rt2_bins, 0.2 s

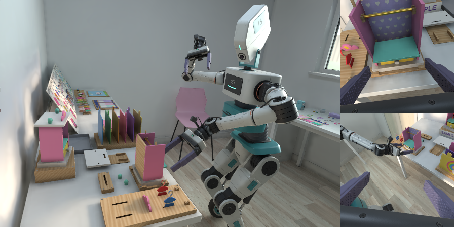R 346 -81 1178, 23 73 -64, 77 -54 -35, 128. L 574 352 828, 80 17 -57, 21 -98 0, 128. Base. Camera 784 1212 1305, -22 -93 -29, -98 20 9

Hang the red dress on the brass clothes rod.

0 128 128 128 128 128 128 0 128 128 128 128 128 128 80 128 128 128
